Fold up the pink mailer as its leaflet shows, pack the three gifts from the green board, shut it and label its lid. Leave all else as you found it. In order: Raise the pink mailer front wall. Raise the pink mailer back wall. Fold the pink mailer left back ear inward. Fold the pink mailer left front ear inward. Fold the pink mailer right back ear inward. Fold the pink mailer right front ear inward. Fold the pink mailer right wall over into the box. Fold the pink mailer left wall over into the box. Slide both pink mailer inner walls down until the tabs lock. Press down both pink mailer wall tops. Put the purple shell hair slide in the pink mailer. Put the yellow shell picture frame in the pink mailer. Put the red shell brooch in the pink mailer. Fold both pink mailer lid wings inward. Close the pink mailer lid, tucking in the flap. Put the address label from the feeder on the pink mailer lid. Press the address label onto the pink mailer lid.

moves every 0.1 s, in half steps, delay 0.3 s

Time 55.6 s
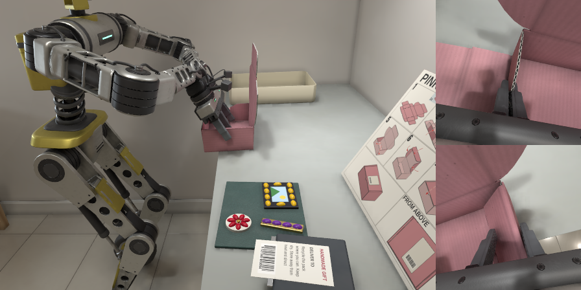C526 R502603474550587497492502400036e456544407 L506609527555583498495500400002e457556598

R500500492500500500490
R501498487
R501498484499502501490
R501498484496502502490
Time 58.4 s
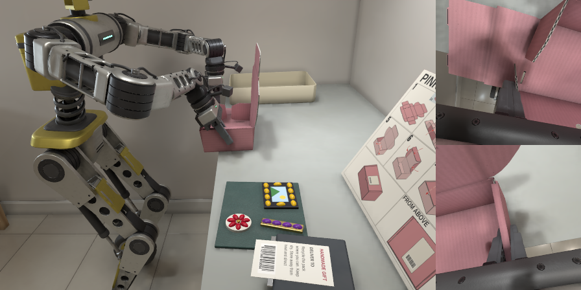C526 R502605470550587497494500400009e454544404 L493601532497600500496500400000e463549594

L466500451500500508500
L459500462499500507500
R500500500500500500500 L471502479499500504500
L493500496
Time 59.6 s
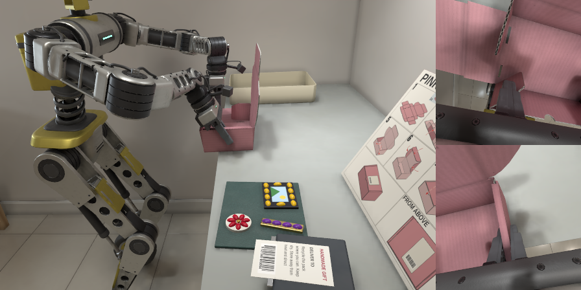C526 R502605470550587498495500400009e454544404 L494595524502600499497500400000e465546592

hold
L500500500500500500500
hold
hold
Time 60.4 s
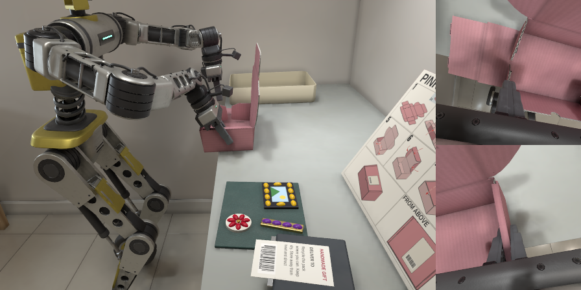C526 R502605470550587498495500400009e454544404 L495590528512599500497500400000e463545596

L452536589501500487500
L471554576500500473500
L485568564498500458500
L492568544498500452500
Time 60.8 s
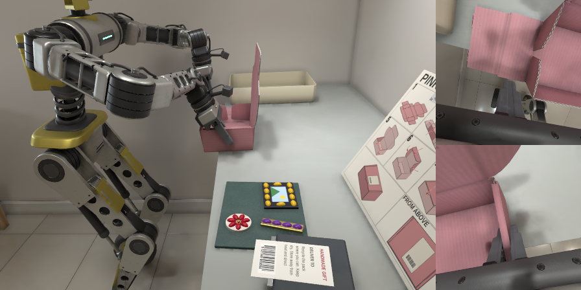C526 R502605470550587498495500400009e454544404 L484594545519598499496500400000e446545615

L498564526498500452500
L505560515498500452500
L515552508499500448500e477534498
L526544502499500445500e490542491
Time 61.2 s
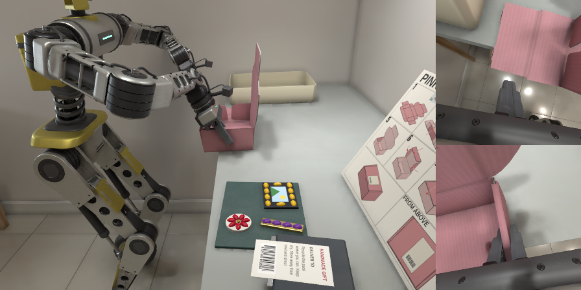C526 R502605470550587498495500400009e454544404 L480610558551586498496500400000e428547625

L537526495498502460500
L547506496499502483500
L543474501484508497500
L523442505463516499500
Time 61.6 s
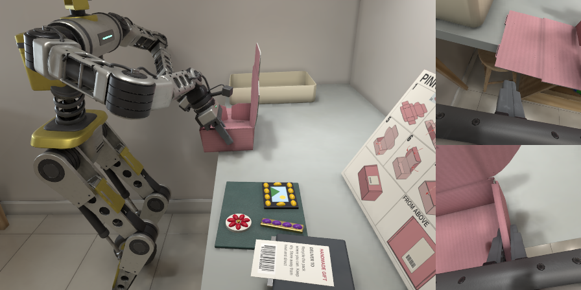C526 R502605470550587498495500400009e454544404 L485620558577563496495500400000e425554623

L507426501453522501500
L502420491455522499500
L500422479459520501500
L498428469465518503500
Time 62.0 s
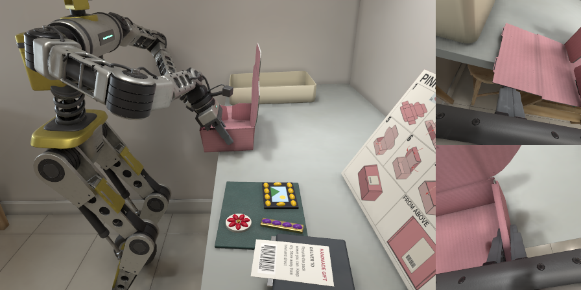C526 R502605470550587498494501400009e454544404 L490610559577559475485478404000e419543629

L501432457474516508500
L502438450484512512500
L505452453495506514500
L508470461505504521500
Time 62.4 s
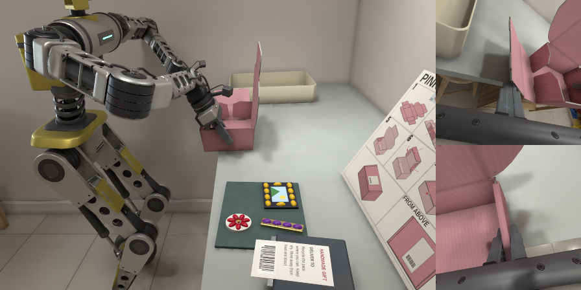C526 R502605470550587498494502400009e453544404 L490596554571552452475455414000e413534631

L508480467510504525500
L511482467513506528500e561500483
Re503494503 L519484458522504536500e597502464
L529484450533504546500
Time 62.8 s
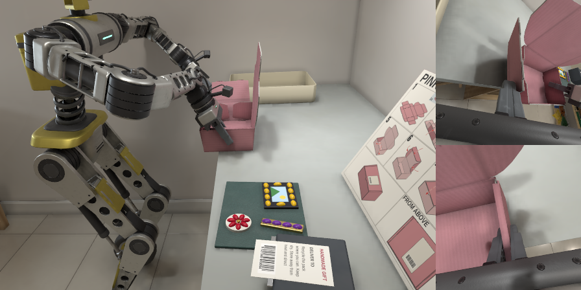C526 R502605470550587497494501400009e454544404 L492587545561560448477451416000e420535630

L528488445541502553500
L527490446542498549510
L523492456528488531500
L520498469513478512510
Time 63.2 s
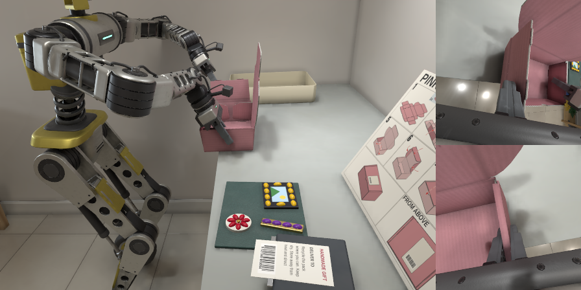C526 R502605470550587497494500400009e454543404 L497583535538584461488463408000e446535617

L515504481504476501500
L512506484500480497511
L508510485496484496500
L505514488495486493511
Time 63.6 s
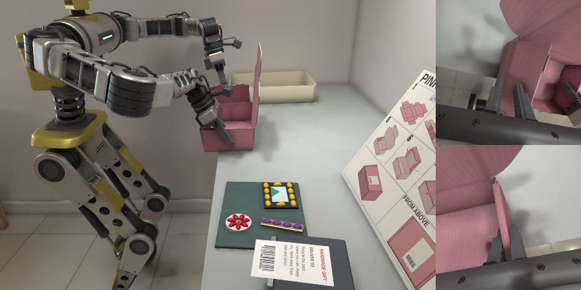C526 R502605470549587497493500400009e454543404 L501582527523595480503479402019e460533603

L504518490495486490500e500506500
L502522491494486489510e497506503
L502526491494488489500
L501534493496488486505
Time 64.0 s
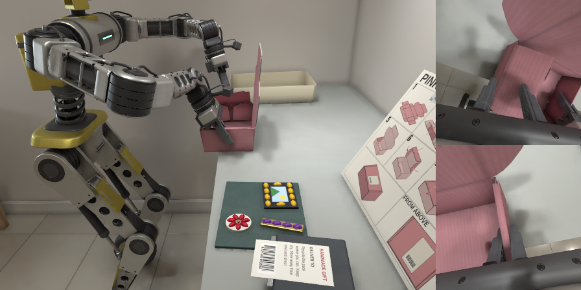C526 R502605470549587497493500400009e454543404 L503584525528594482514477404040e461534602

L503544494505492480500
L504554496514500478489
L508554500530514484500
L510550501539526492489
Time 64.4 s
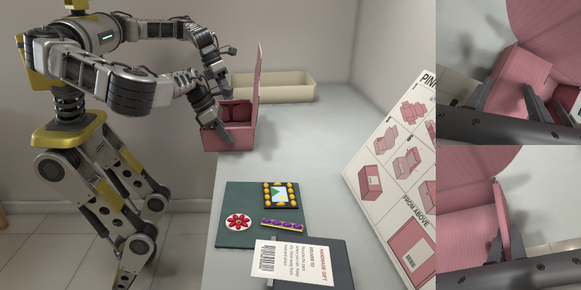C526 R502605470550587497494500400009e454543404 L503590522540590482520472406055e461538601

L511552499535530494500
L511550499522526493490
L506532503511516497493
L501516501503506500490
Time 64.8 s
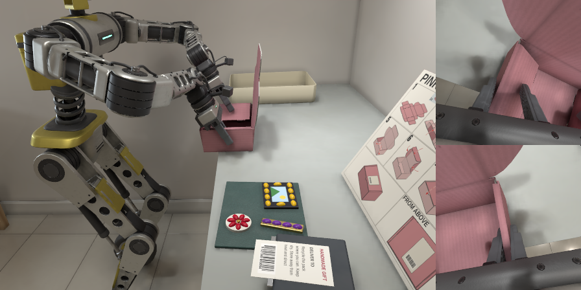C526 R502605470549587497494500400009e454543404 L505601522549587497502496400042e465541594

L502506507500500500490
L499502504499500501490
L500500508e499490507
L500498508500500500490
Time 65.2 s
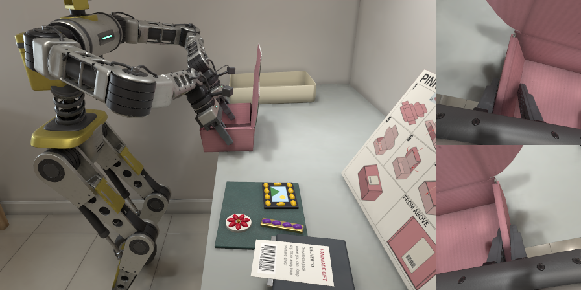C526 R502605470550587497494499400009e454543404 L506605524550586498495500400027e465542594

L502498507500500500491
L502498507500500500492
L500498503501500501495
L500496500501498501495
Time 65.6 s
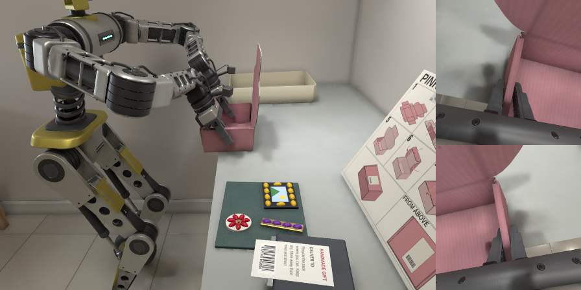C526 R502605470550587497494500400009e454543404 L506605526550587497495500400012e464541596

L501498499500498500500
hold
hold
R501498501 L504496498
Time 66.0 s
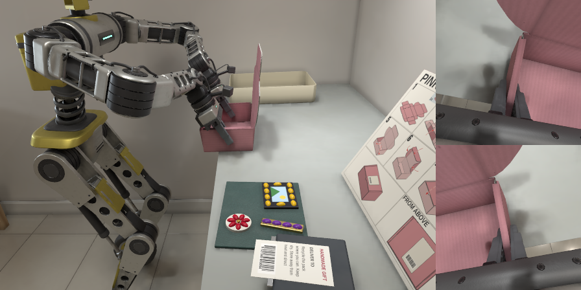C526 R502605470549587497495500400009e454543404 L506605526550587498495500400009e464541596

R513490501 L515488498
R533482500 L535482497
R565484497 L568484494
R595490497 L596490492
R607498495e526492537 L609498493e523494456
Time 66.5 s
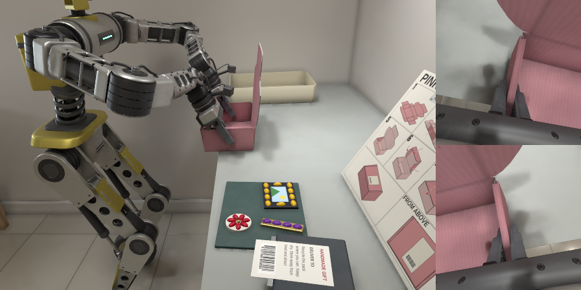C526 R504603470550587497494500400009e455543405 L508604526550587498495500400009e465540596

R605504495e526494543 L604502492e523496454
R579510496 L578508495e519504455
R550514499500498497508 L549514496499496499508
R523512502 L523512499
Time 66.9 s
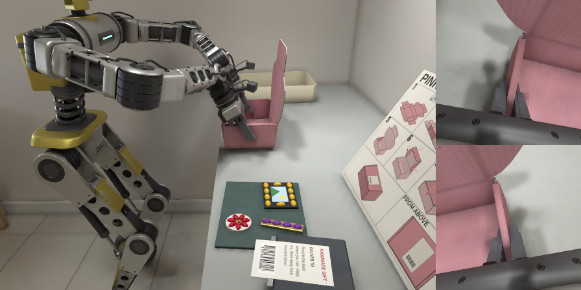C526 R524602469549587497494500400009e460541412 L528603525549587497494500400009e469539587

R507506501 L507506498
hold
hold
L499502499
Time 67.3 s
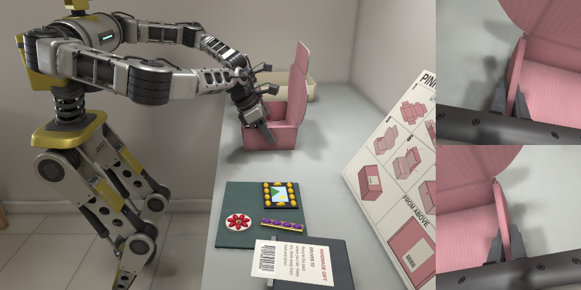C526 R534605468550587497494500400009e461542416 L538605525550587497495500400009e470540583

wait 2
R504506498500502500500 L503504500501502499500
R508510497 L507506501501506499500
R507514495500502500500 L504512501500504500500
R503520497 L500518503
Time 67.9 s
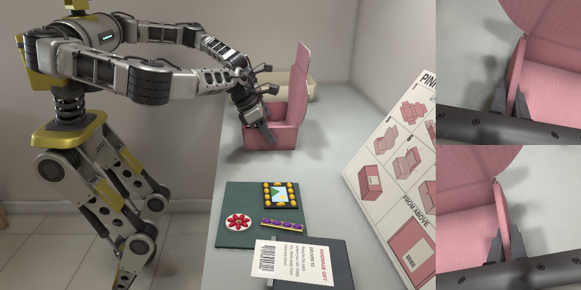C526 R534605468550587497494500400009e461542416 L538605524550587497494500400009e470540583

R501528496 L500526503
R501534496 L500534503
R501534496 L497534503
R501534496 L497534503
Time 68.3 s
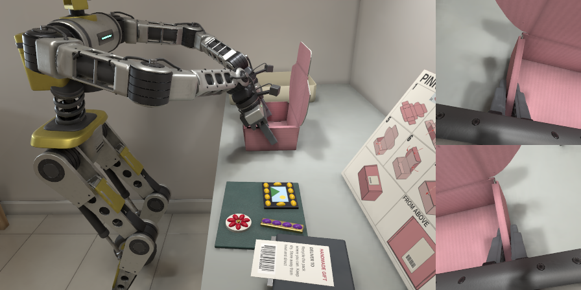C526 R535606468550586497493500400010e461543417 L539606524551586497493500400009e470541583

R501532496 L497534503
R501536496 L497536503
R501536496 L497538503
R501536496 L497538503
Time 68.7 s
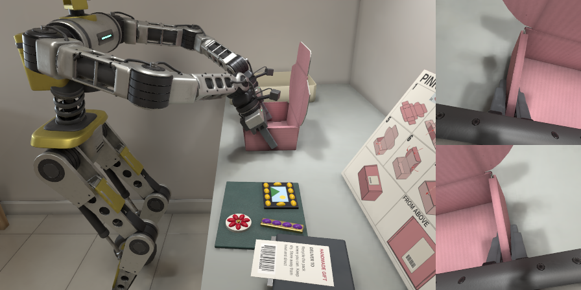C526 R535609468550586497493500400010e461545417 L539609524550586496493500400009e470543582

hold
hold
hold
hold
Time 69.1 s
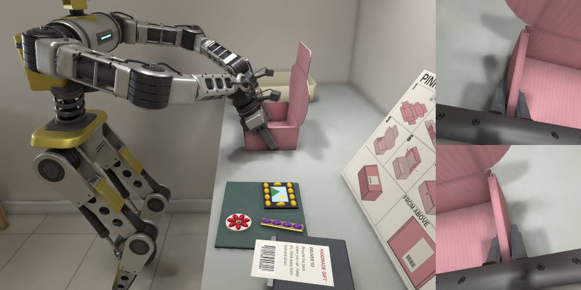C526 R535609468550587497493500400010e461545418 L539609524549587496493500400009e470543582

hold
hold
hold
hold
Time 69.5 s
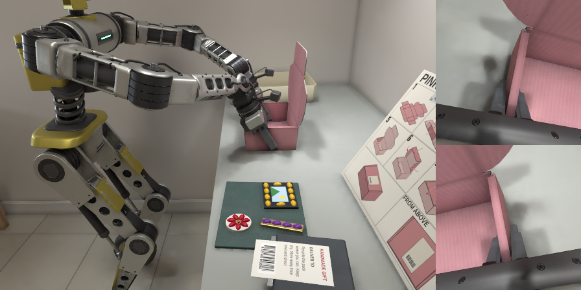C526 R535609468549587497493500400010e461545418 L539609524549587496493500400009e470543582

R501510496499500499517 L499512504501500499517
R498484496 L496486504
R483448498e496470475 L479450505e494468527
R463418499e491456465 L459416506498500496500e492452541
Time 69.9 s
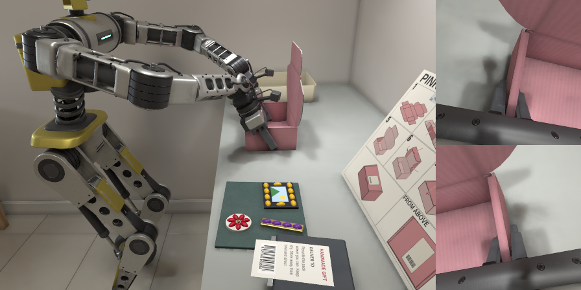C526 R534609468549587497493500400014e461545418 L539609524549587497493500400017e470543582

R447404496500500503500e488452462 L447402517494502503500
R444404484501500511506e484452461 L446404530491504510506
R445418453502500518500e472452448 L446410548484506521500
R447440422503500524506 L439420558476508532508
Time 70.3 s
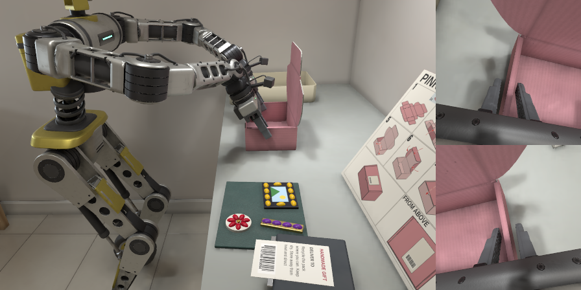C526 R527594468549587496493500400027e460537411 L531594526549587495493498400026e468534591

R447460409501502523500 L419426548469510540500
R447474406501502520508 L405432530468510538500
R444484404501500517500 L434460513479506527500
R445486399501500517510 L476488503
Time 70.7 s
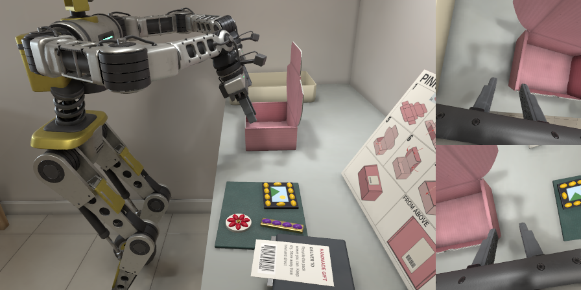C526 R514579451534594498493500400047e452529398 L514574537526593474490476403040e458528607

R447488395501500517500e429490444
R445490391501500514511e424490450 L499502501
R443492387501500514500e420494454
R442496383501500517513e422500464
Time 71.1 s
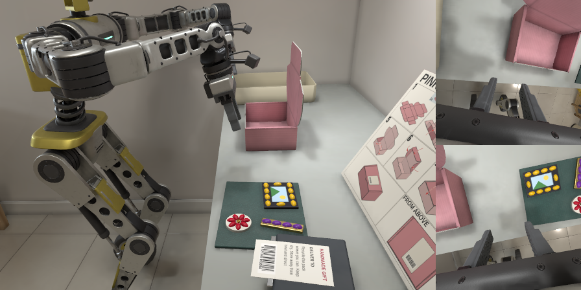C526 R503576432523597498493500400057e437528385 L509570538518593468490469405040e453527611

R443498375501502517500e424500471
R447500379501502514500e431500478
R467500427500500508500e458500489
R489500476e487500499
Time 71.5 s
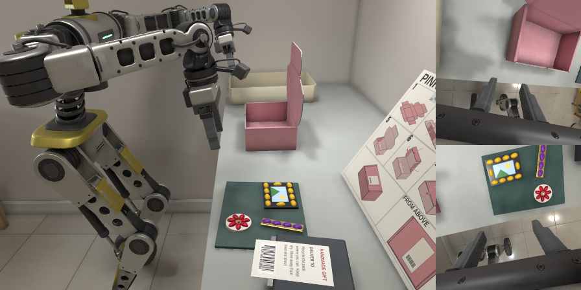C526 R491575406512599499493500400081e419527376 L508571539518593468490469405040e453527612

Re501500501
hold
hold
B501500500
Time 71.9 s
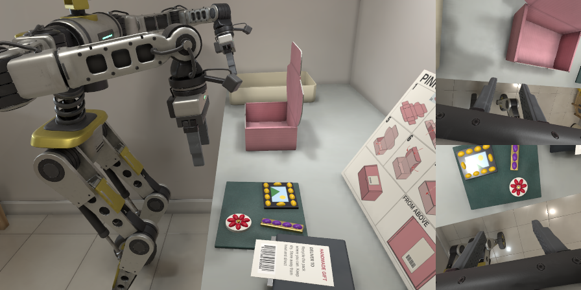C526 R487575396509600500493501400081e413527375 L508571539518593468490469405040e453527612

B510500500
R500502500 B525500500
B539500500
B545500500
B541500500
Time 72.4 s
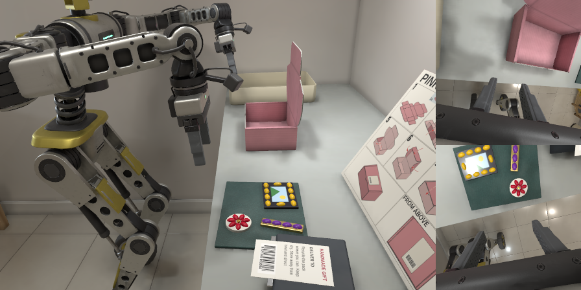C526 R489574396509600500493500400081e418527375 L511570538518593468490470405040e458527611

B528500500
R497498500 B511500500
hold
hold
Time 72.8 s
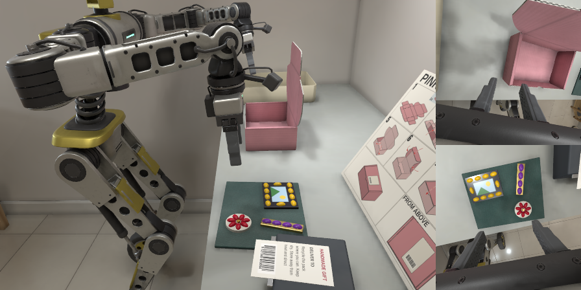C526 R508575395508600500493500400081e435527374 L530571537518593468490469405040e475527610

hold
hold
hold
R504506496500502500495
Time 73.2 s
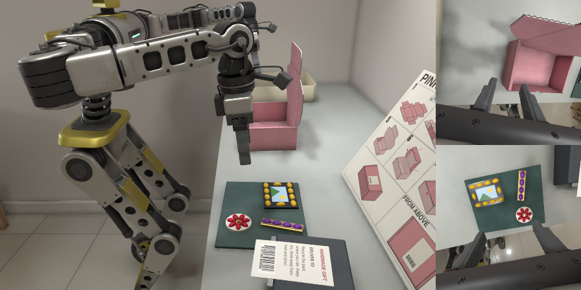C526 R508575395509600500493500400081e435527374 L530570537518593468490470405040e475527610

R531538472502514504500
R558574448502528510494
R571592437502534513500
R568588440502532510500
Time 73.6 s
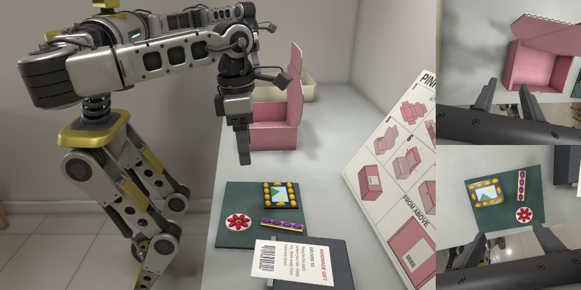C526 R511578392508600500488501401076e438528374 L530570537518593468490469405040e475527610

R539554463500520506500
R512518487499508501500
hold
hold
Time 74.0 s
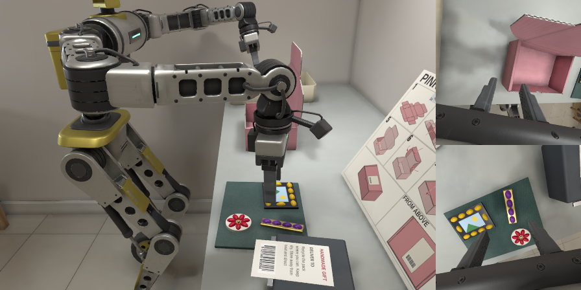C526 R524595381499600501467500405070e452533380 L530571537518593468490470405040e475527610

R503540500500500500478
R503576500
R500576500
R500554500
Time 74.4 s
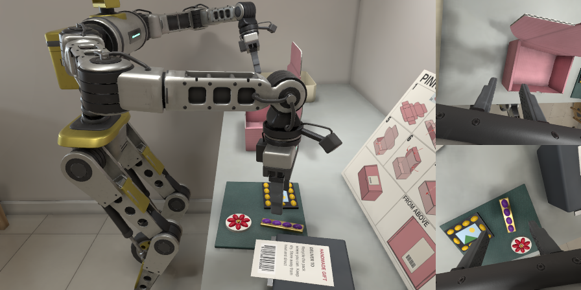C526 R524595381500600500467500406069e453534381 L530570537518593468490469405040e475527610

R500528500
hold
hold
R500500500500498500470
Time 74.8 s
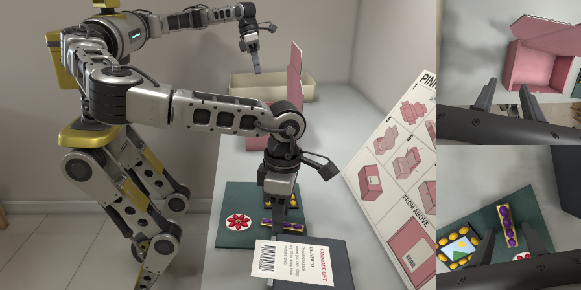C526 R524610381499600500466500406048e454539382 L530570537518593468490469405040e475527610

R500500500
R500500500500500500500
hold
hold
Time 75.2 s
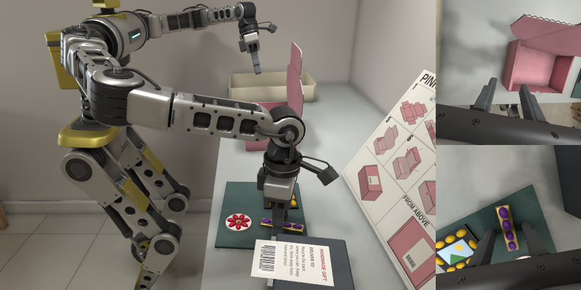C526 R524610381500600500467500406021e454539382 L530570537518593468490470405040e475527610

R500500500500500500496
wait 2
R499466501500498500500e497480494
R500428506500490500500
R503404527500472500500
R504402552500454500500
